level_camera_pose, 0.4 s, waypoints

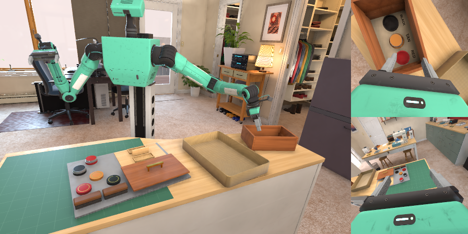R -701 139 1106, 38 28 -88, -92 8 -37, 110. L 504 444 1060, 36 92 -16, -40 0 -91, 70. Base. Camera 1293, 2 36 93, 100 -5 0
R325535527538528412408508463110 L626611515536592484460500409070 B500500500

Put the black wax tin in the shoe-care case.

L588612501529592473432500427070
